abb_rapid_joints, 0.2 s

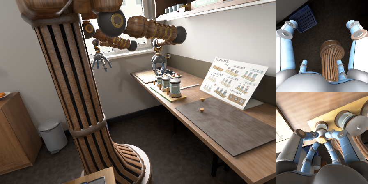R joints 1 77 -95 75 78 -82 -118, 663 179 152, 0 0 -100, -97 -23 0, 38, tips 0 -29 178, 29 0 179, 0 28 179, -28 0 179. L joints 8 68 92 122 -69 -100 56, 267 688 209, 0 0 -100, 100 7 0, 195, tips 0 110 179, 110 0 179, 0 -110 179, -110 0 179. Torso joints 392. Base. Camera -200 -908 570, 45 80 -39, 84 -52 -12
T_ROB_R: MoveAbsJ [0.9,76.9,-95.0,74.8,78.3,-81.9,-117.8], vmax, fine, tool0;
T_ROB_R: g_MoveTo 37.5;
T_ROB_R: Set_thumb [0.0,-28.7,178.5];
T_ROB_R: Set_index [28.5,0.3,178.5];
T_ROB_R: Set_middle [-0.1,28.4,178.9];
T_ROB_R: Set_ring [-28.2,-0.3,178.6];
T_ROB_L: MoveAbsJ [7.8,67.8,92.3,121.6,-69.3,-99.6,56.1], vmax, fine, tool0;
T_ROB_L: g_MoveTo 195.4;
T_ROB_L: Set_thumb [0.0,109.7,178.8];
T_ROB_L: Set_index [109.8,0.0,178.8];
T_ROB_L: Set_middle [0.0,-109.8,178.8];
T_ROB_L: Set_ring [-109.8,0.0,178.8];
Set_torso [392.2];
Set_base [0.0,0.0,0.0];

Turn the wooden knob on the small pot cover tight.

T_ROB_R: MoveAbsJ [1.1,77.3,-95.4,75.0,78.9,-81.3,-139.9], vmax, fine, tool0;
T_ROB_R: g_MoveTo 31.3;
T_ROB_R: Set_thumb [0.0,-24.7,178.5];
T_ROB_R: Set_index [24.5,0.3,178.5];
T_ROB_R: Set_middle [-0.1,23.4,178.9];
T_ROB_R: Set_ring [-23.2,-0.3,178.6];
Set_base [0.0,0.1,0.0];
